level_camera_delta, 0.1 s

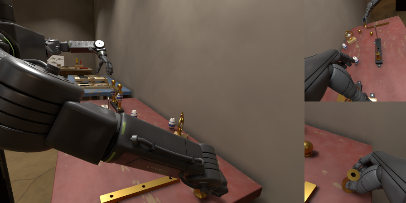R 171 348 374, -14 90 41, 95 0 33, 13, tips 14 26 105, 19 53 104, 3 50 100, -9 34 55, -18 32 50. L -321 109 1048, -15 95 -26, -86 0 51, 81, tips 13 10 103, 18 -89 104, 3 -90 105, -11 -90 102, -24 -88 86. Camera 386, 2 27 96, 100 -7 0

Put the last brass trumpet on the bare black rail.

R500472500500500500487t500509498i500497499m501497499r500500500l500500500 L500500500500500500500
